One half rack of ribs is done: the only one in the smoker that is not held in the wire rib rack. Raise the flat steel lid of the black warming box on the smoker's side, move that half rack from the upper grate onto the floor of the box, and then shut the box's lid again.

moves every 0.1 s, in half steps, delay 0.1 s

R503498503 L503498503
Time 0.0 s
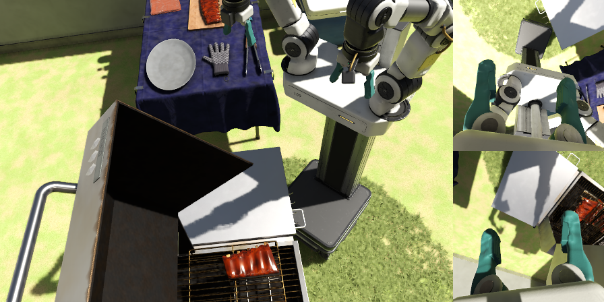C554 R493662459500600500575500434072e516650523 L556656400500600500425500566072e613646437

R502502502 L502502502
R502512502e500514500 L502512502e500514500
R502526502e500530498 L502526502e500530500
R503538503e500540500 L503540503e500542500
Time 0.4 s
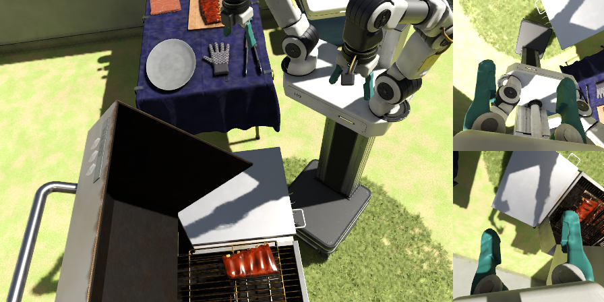C554 R493664459500600500575500434072e515651523 L556658400500600500425500566072e613647437

R504548501e499544504 L504548501e506542501
R502552500e497546505 L504552501e508542502
R502544502e497542503 L503544503e504542501
R503540503e500542502 L502540502e500542500
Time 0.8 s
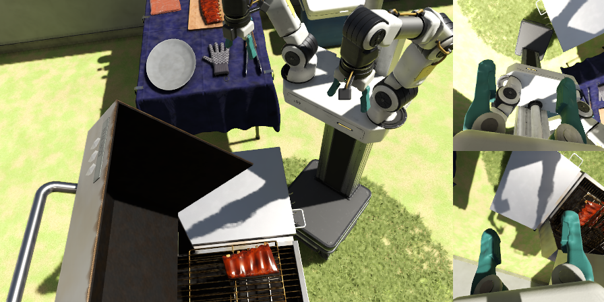C554 R493674459500600500575500434072e515660524 L556669400500600500425500566072e614655437

R503538503e500540500 L502538502e500540500
R502536502e500540500 L503536503e500540500
R502536502e500540498 L503538503e500540500
R504540501e500540500 L502540502e500542500
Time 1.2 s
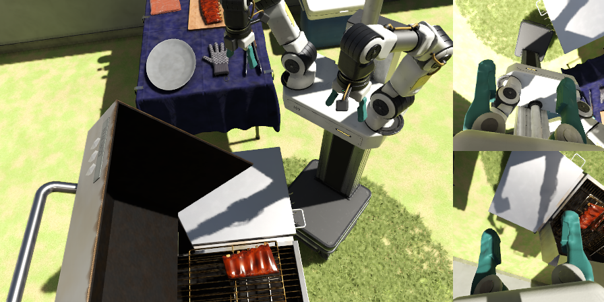C554 R493683459500600500575500434072e515669524 L556677400500600500425500566072e614664437

R504540501e500542500 L502540502e500542500
R502536502e500540498 L504536501e498540500
R502538502e500540500 L504538501e500540500
R502540502e500540500 L502538502e500542500
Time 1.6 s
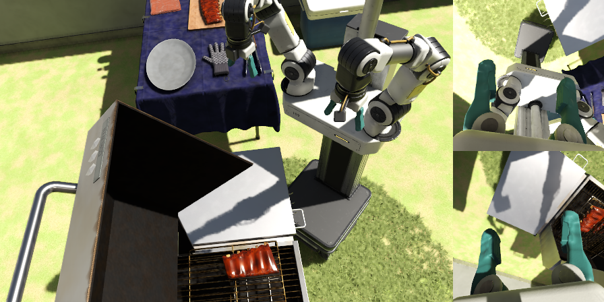C554 R493691459500600500575500434072e515678524 L556686400500600500425500566072e614673437

R502530502e503538495 L502530502e494542499
R502516502e504530493 L503518503e492532500
hold
R504500501
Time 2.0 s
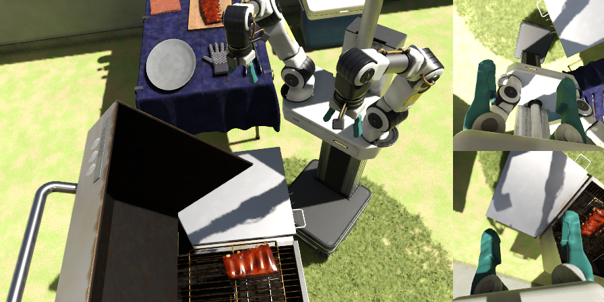C554 R493697459500600500575500434072e515686523 L556692400500600500425500566072e613681437

hold
hold
hold
R504512493500506502500 L495510493500496502500e507504487
R509526479500514502500 L489522485499492506500e514508474
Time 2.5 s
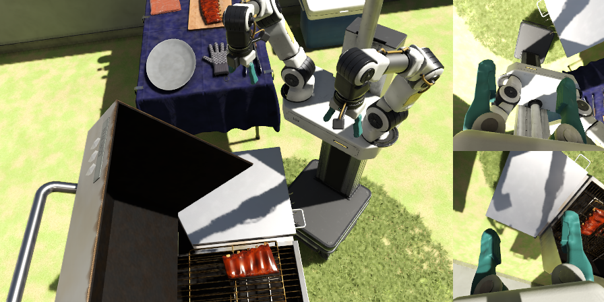C554 R493697459500600500575500434072e515686523 L556692400500600500425500566072e613681437

R514544464497522503500 L481540473500488510500e520514464
R517558452495528505500 L477552464499484512500e524518456
R520568447495534505500e495502495 L474562461499482514500e528522449
R524574448495538505500e474510490 L472566461498482516500e530528447
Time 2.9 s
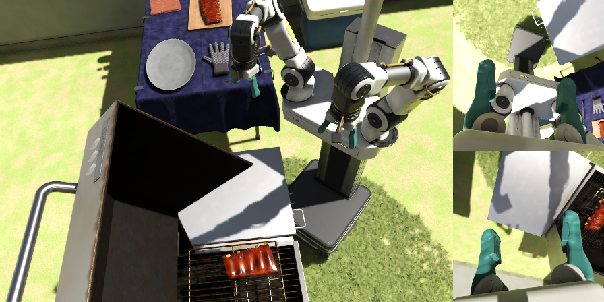C554 R495706452498600499565501424072e517685522 L552700395494600500420496559072e616684430

R527576451492538507500e464516488 L474568461498482518500e531534445
R529574453492538507500e465516484 L478566462498482518500e533538446
R533574454491538504500 L481566465500482518500e531538452
R536574457491538504497e501498478 L483568464502482519500
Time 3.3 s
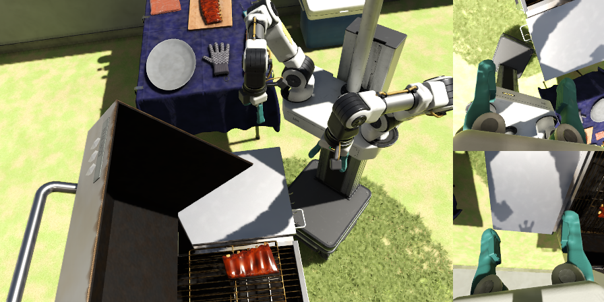C554 R500722441493600497541501409072e511687519 L546714386483599498413486548072e622691418

R537574461490538506500e506496475 L485568464502482521500
R537574463490538506490e498500471 L487568466500484520500
R536574465489538504500 L487566468502484521500
R538574465489536504489 L488568469502484521500
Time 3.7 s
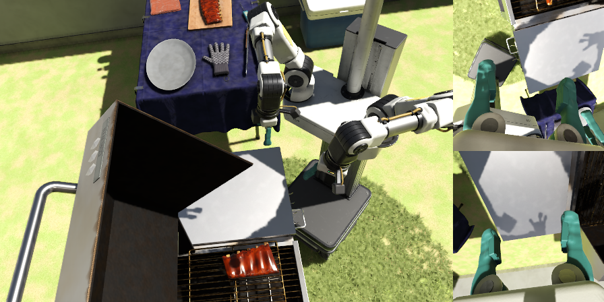C554 R509741431487599494511496401062e512686512 L542731377469595496411472536072e629698411

R540572468489536504500 L490566471501486523500
R541570470487536505494 L492564470501486523500
R541570474487536505500 L494564472503486523500
R540570476485538503493 L493564474503486523500e521528486
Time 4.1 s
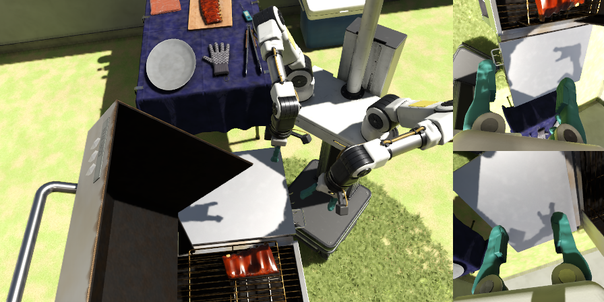C554 R516755424482598492488489401049e517685505 L540744371457590494413460527072e633702408

R540568478485536503500 L493562476503488523500e520528486
R539568480485536503493 L493560478503488523500
R541568480485536503500 L493560478505488524500
R541568480485536503493 L495560476505490526500
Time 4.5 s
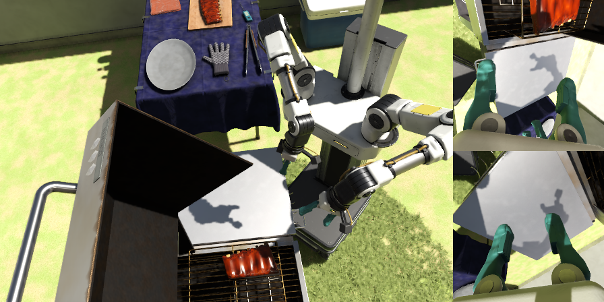C554 R524770419476596488462480410036e519686495 L538757366443582492419445517072e638709405

R539566482483536502500 L495558478503490525500
R538566484483536502500 L495556478503490525500
R538564488484534500500 L494554482505492526500
R536566487482536500500 L494554482505492526500e516560483
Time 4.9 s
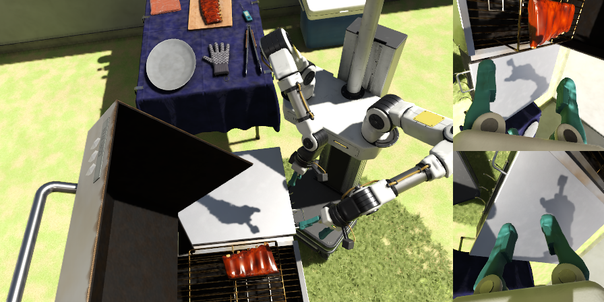C554 R532784415471594485441470425029e521691482 L536770361430570490429430510072e642719401

R533564489481536502500 L494550482505492526500e515562487
R533562489481534502500 L493550484504492528500
R531558490481532502500 L491546484504494528500
R528560492481534502500 L491546486504494528500
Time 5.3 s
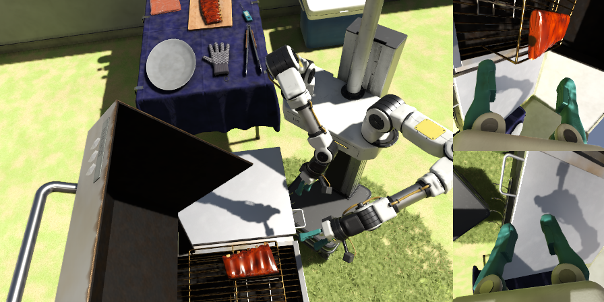C554 R539798412465592482424461447029e525698470 L534781356418556488443418503072e645734397

R526560492480534500500 L488544487502494527500
R524558493480532500500 L486540489502496527500
R522552495479530502500 L486536491502498527500
R517546496481528502500 L488532491503496525500
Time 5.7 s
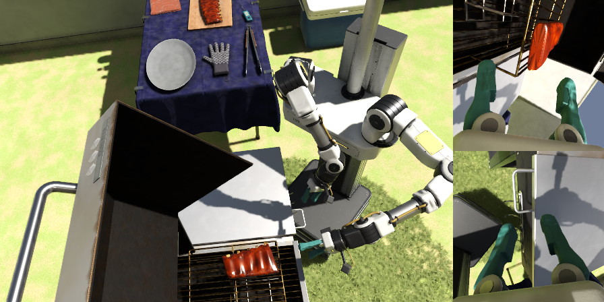C554 R545812409460589478415455473029e531707460 L532791353409539487461408499072e646757398

R513536497486522499500 L491524494502496519500
R509524498490516500500 L493514496501498513500
R504512501 L494506501501500506500
hold
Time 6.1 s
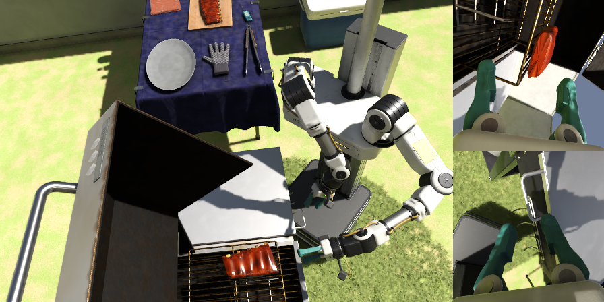C554 R548820408455586476412453493029e536714455 L530797351404525486475403497072e644775402

R499498504498500500500
hold
hold
hold
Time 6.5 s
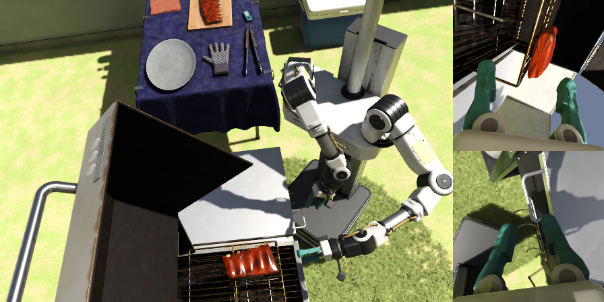C554 R548820408455586476412452494029e536714455 L529797351404524486476403497072e643776402

hold
L501496504
R499496504
L499496504
L499496504
hold
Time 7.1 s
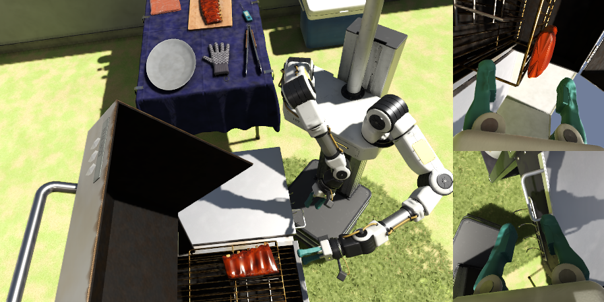C554 R548820408455586476412452494029e536714455 L529797351404524486476403497072e643776402

hold
R494510499 L477498503
R489522495 L453498500500502500500
R480536489 L433506497e447496472
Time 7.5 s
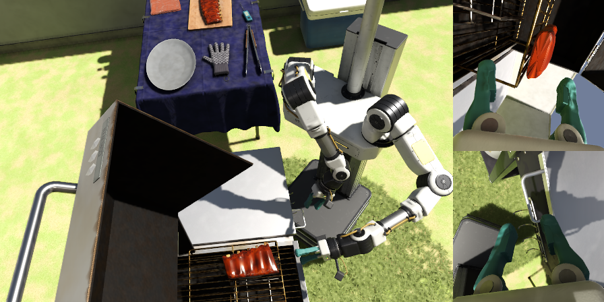C554 R547822408455586476412452494029e536714455 L526797351404524486476403497072e642775402

R473548482 L422512499e437498472
R473552484500502500500 L418508498e430500474
R474548486 L418502498e429498478
R479538491 L431500499e436496482
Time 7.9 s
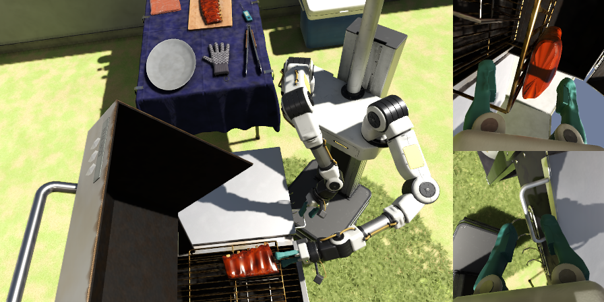C554 R541833403454586477412452495029e535724450 L508799350404525487476403497072e625775395

R486526497498498500471 L445500500e447498488
R492512500 L469508501e466508499
L491514502e487512505
L514510503e507510506
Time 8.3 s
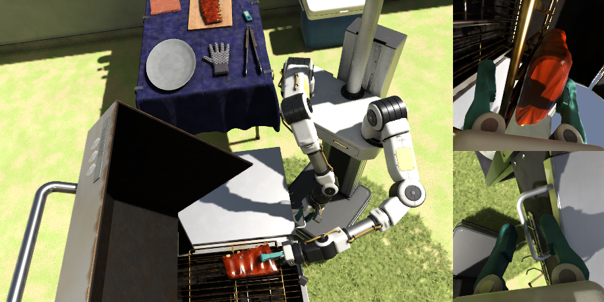C554 R539837403455586476412452495021e534727449 L500800350404524487476403497072e618775393

R502498502 L530504503e525508508
L546502506e539508511
L556500506e548506513
L560500505e551506518
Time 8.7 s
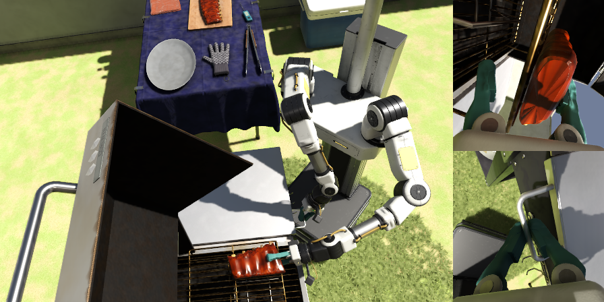C554 R539837403455586476412452495000e534727449 L507801350404524487476403497072e623777395

L558502505e547508519
L552502505e541508519
L540500505e530504515
L520490504e515496505
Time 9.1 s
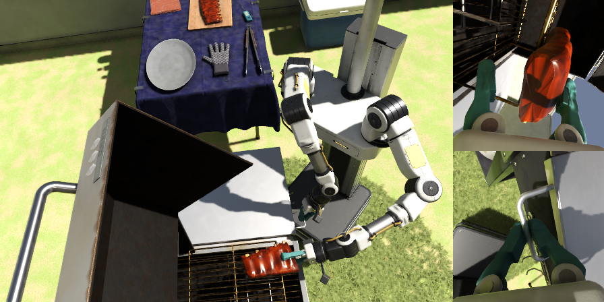C554 R539837403455586476412452495000e534727449 L518801351404524487476403497072e633778398

L503482503e505490497
Le501492496
L499492504
hold
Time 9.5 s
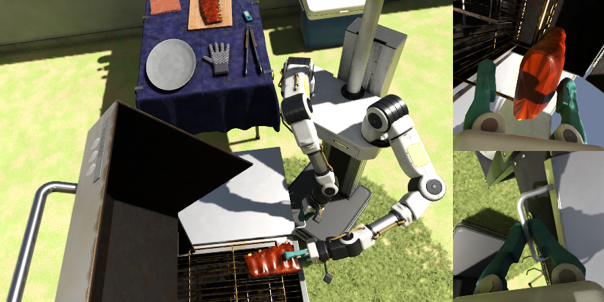C554 R539837403455586476412452495000e534727449 L519799351404525487476403497072e635776399

hold
R500480502
R500460502
R496430501498500502500
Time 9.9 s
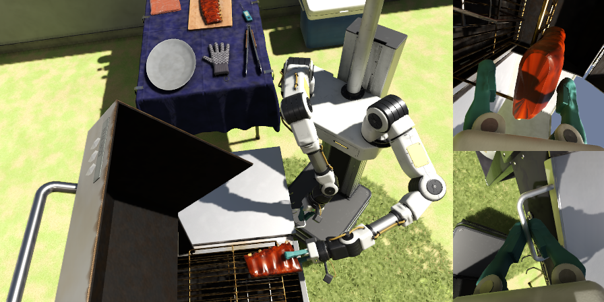C554 R539835403455586476412453494000e534727449 L519799351404524487476403497072e635776399

R494408501497500503500
R488394499495498505500
R484390500495498505500
R480388500497500505500 L492490500500500502500
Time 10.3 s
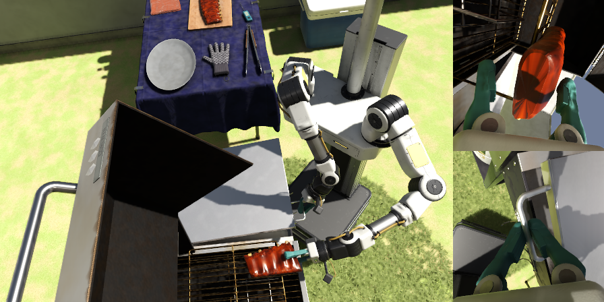C554 R537817402454585474413451494000e532714455 L519799351404524487476403497072e635776399

R475388501497500505500 L482482498499500504492
R469388499495498505500 L478478499499500506500
R467390499495498505500 L481478502499500506460
R462390498496498507500 L487484503500500502460
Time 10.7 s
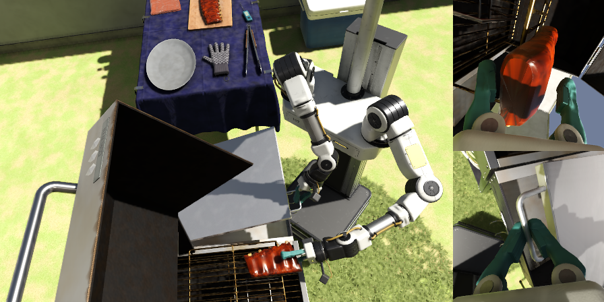C554 R532795402452583472414449495000e530699467 L515796350403521487479402497066e633777398

R459392499 L495494503500498500471
R455394498495500505500
R451396499495498505500
R445396498494498507500
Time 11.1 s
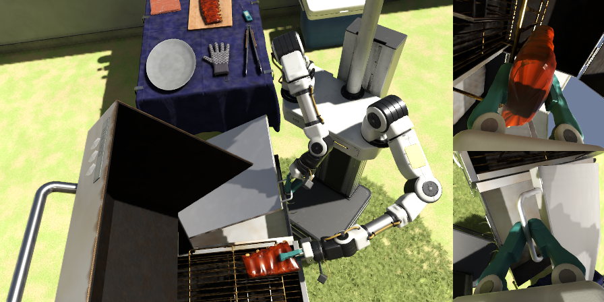C554 R523773401450581470416446495000e529690480 L514795350403521486479402497031e632776397

R443400498 L501496504500500500494
R439400499497500505500
R435402498497498505500
R431404499494498507500
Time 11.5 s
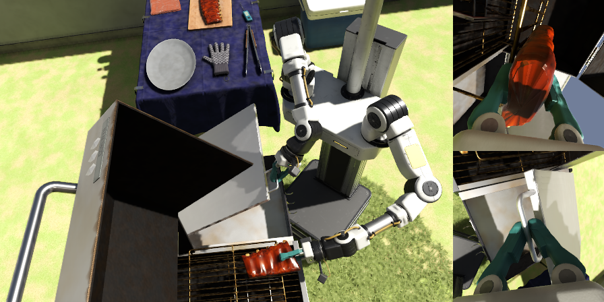C554 R510754400448579468418444495000e531684490 L514795350403521486479402497029e632776397

R429408499494498507500
R424412500 L502496502498500500507
R424416500497498505500 L500494502
R422414499495498505500 L497482503500500502500
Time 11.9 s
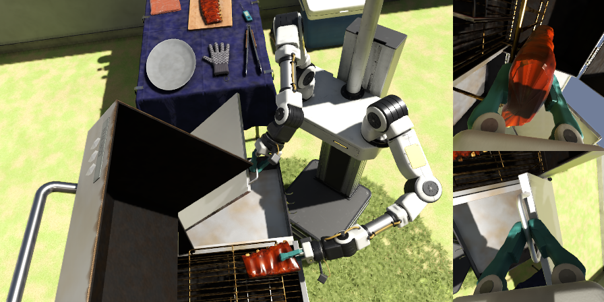C554 R495736399446577466419441495000e531683495 L515795350403521486479402497029e632776397

R420418501495498505500 L497468503499500506500
R418422500495498505500 L495446505498500508500
R418426500496498507500 L493428505499500512500e498480489
R420432501 L491418502497500514500
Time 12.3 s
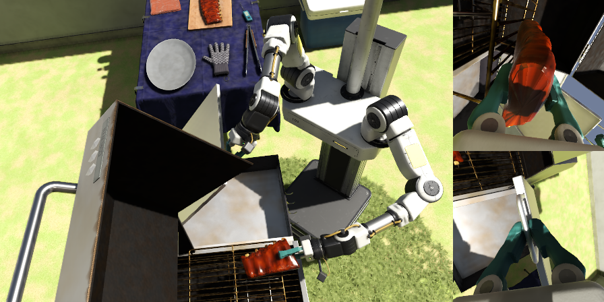C554 R477721398445575463421439495000e526684495 L513788350403518486483402497030e632774396

R426440502495500505500 L493420505497502514500
R442452504495500505500 L495434505497500512500
R462464504 L497454505498500508500
R484476507 L501474504
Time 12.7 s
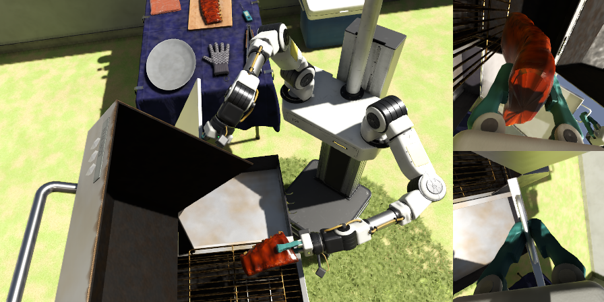C554 R461712397443573462423437495000e519688491 L511774349401510486490401499030e632770394

L503488505
hold
L503494505499500504500
hold
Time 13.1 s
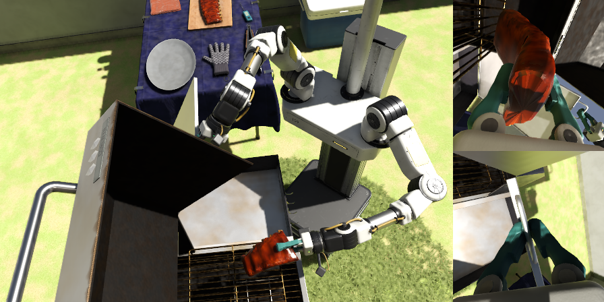C554 R459711397443572462423436495000e518689490 L511772349401509486491400499030e632769394

hold
L501494506
hold
hold
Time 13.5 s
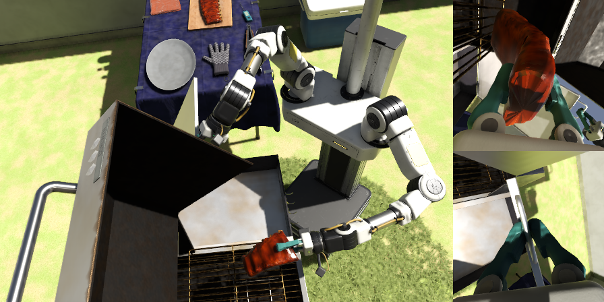C554 R459711397443572462423436495000e518689490 L511772349401509486491400499030e632770394

hold
L503494505
hold
hold
hold
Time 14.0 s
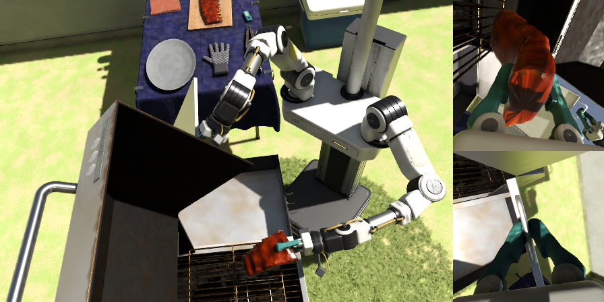C554 R459711397443572462423436495000e518689490 L511772349401509486491400499030e632770394

L499494522
L495492542500502502500
L490492565500506502500
L481496586500508500500
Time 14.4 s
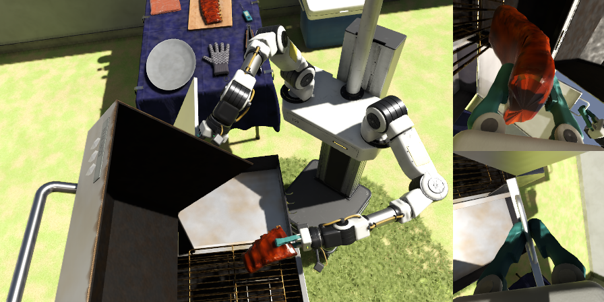C554 R459711397443572462423436495000e518689490 L510772354401508487492400499030e633769394

L470502598500508500500
L459508600498510500500
L452518598498510498500
L444526594500508498500e438456476
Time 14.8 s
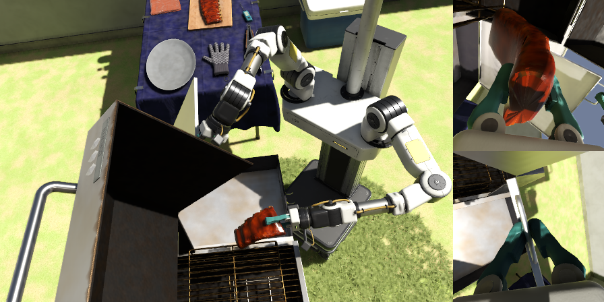C554 R459711397443572462423436495000e518689490 L503774374401510494490400499030e633760392

L442534586501508496500e427468480
L439542581499508494500e420480484
L437548570500506492500e410490490
L437554562500504492500e408504498
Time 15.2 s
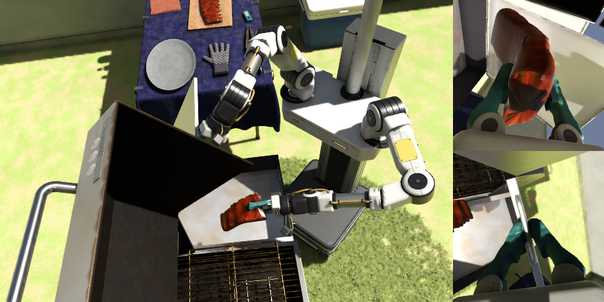C554 R459711397443572462423436495000e518689490 L490783391401514499486401500030e618752387

L438562556498506489500e411514505
L441570553499506487500e411520511
L447578544499504485500e412518517
L451584538500504484500e413518524
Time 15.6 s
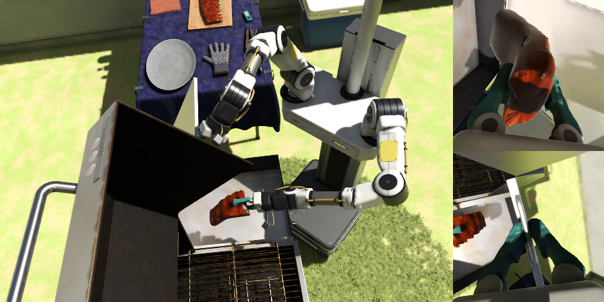C554 R459711397443572462423436495000e518688490 L476798402403523504477403501030e600753388

L456588533498504483500e418524529
L463592527498502481500e427532533
L471596522498502479500e435540537
L480596518499502477500e444540539
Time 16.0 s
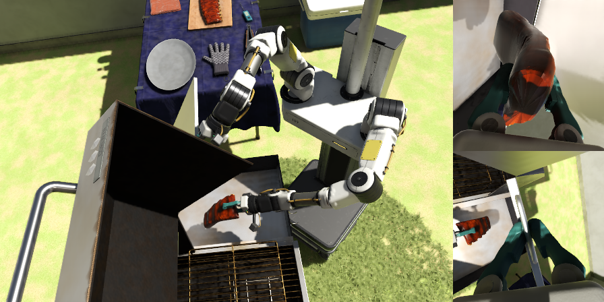C554 R459711397443572462423436495000e518689490 L466818408407535506465407502030e583758394

L489590512498500479500e455538537
L496580507498500479500e464536535
L503570505498500481500e464528533
L505560503498500483500e473524531
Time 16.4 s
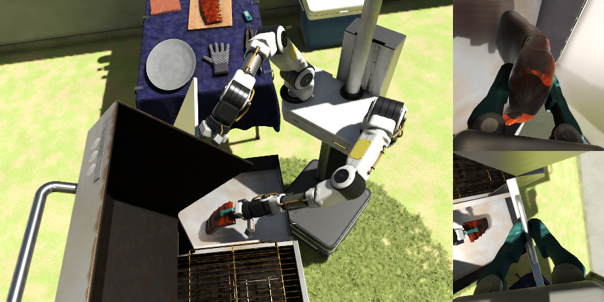C554 R459711397443572462423436495000e518689490 L463838410413550507450413503030e573765401

L507550504497500485500
L509542504499500487500
L510532502498500489500
L508526502498500489522
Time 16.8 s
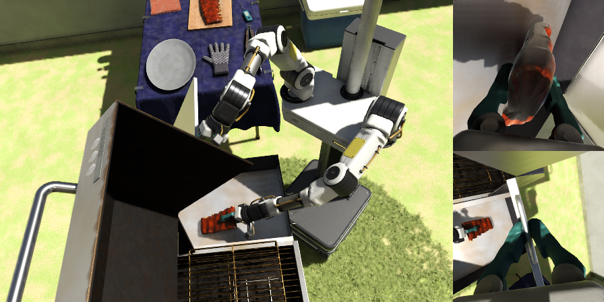C554 R459711397443572462423436495000e518688490 L464849410419558506442419504030e568769407

L505522503
L503516505
L503510503500500498500
L507506504
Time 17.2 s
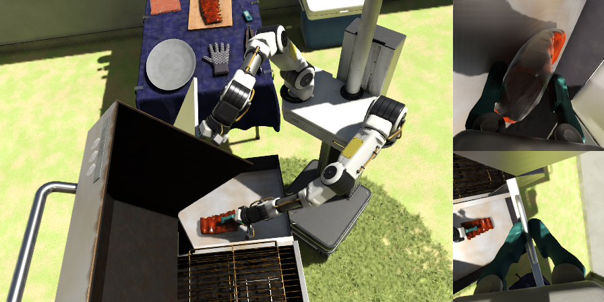C554 R459711397443572462423436495000e518688490 L464855410421562506439421505052e567773410

L518502504498500491500
L528498502497500485500
L537496500498500483500
L539498500498500481500
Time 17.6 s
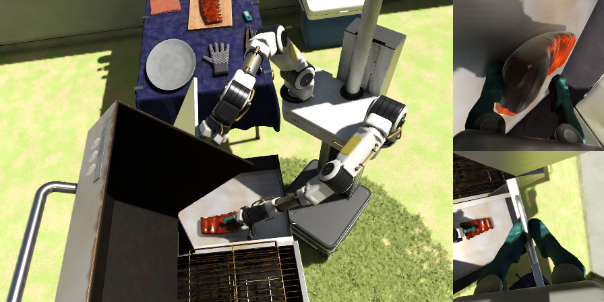C554 R459711397443572462423436495000e518688490 L468856410426567506433426505052e565769410

L539500500498500481500
L535500500498500483500
L524498501499500487500
hold
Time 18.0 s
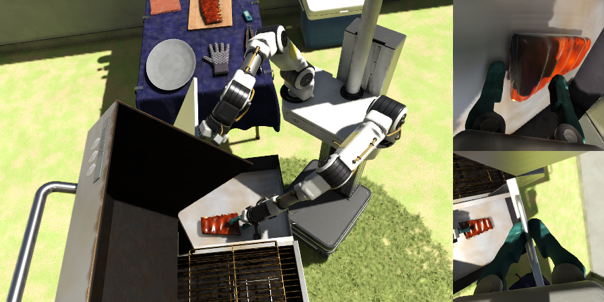C554 R459711397443572462423436495000e518688490 L475857409435576505425434506052e562759409

L503496503
hold
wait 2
L505494503
hold
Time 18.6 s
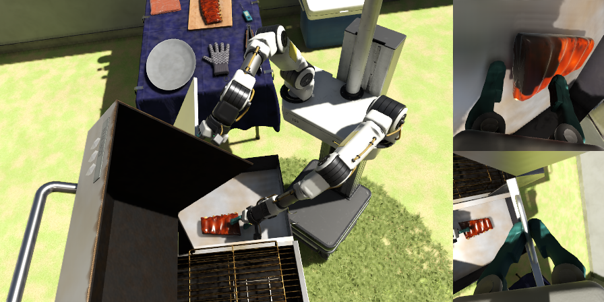C554 R459711397443572462423436495000e518688490 L475857409436577505424436506052e561758410

hold
hold
L507478504
L514460503500500498500
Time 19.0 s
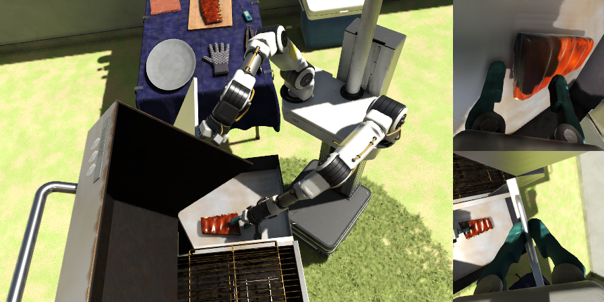C554 R459711397443572462423436495000e518688490 L475857409436577505424436506052e561757410

L521438498499500496500
R512490509 L532420495499502494500
R525498510 L545410490500502492500
R543508510 L558412486498502491500
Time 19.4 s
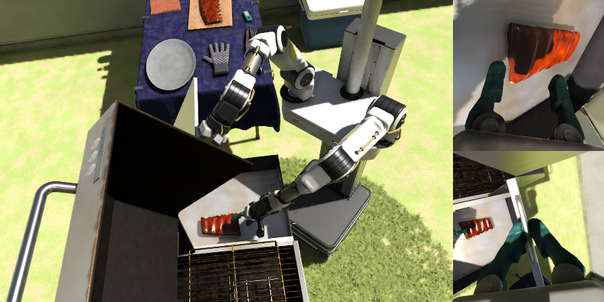C554 R460711397443572462423436495000e518688490 L480845408438578505422438506052e562743408

R567524511500500498500 L570416481498502491500
R587538513501502496500 L577424476500502492500
R598554511501502494500 L582432471500504492500
R602556512503502495500 L585438470500504492506
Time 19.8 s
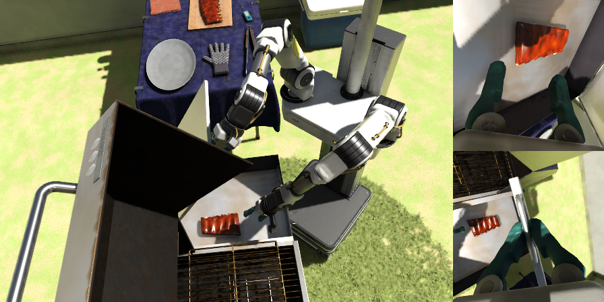C554 R471717398443573462422437495000e524685494 L494828404443582505418443508052e572723404

R598566511503502495500 L587444466499502494500
R596566511 L590450463499502494513
R592576510503502495500 L593456459499502494500
R586578509503502495500 L593458459501502494518
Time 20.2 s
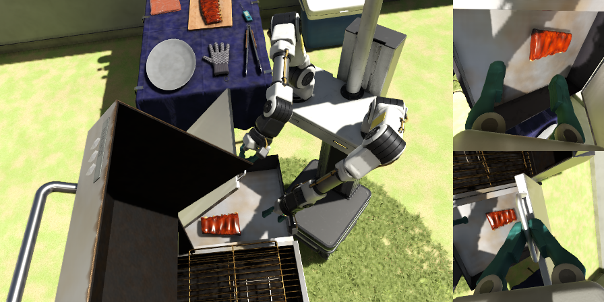C554 R491732399445575464421439495000e530683496 L512816396447585505416447509053e591712400

R582582508503502495500 L594460455501502496500
R564566506 L576470462501502496500
R536528506501500496500 L539484480
hold
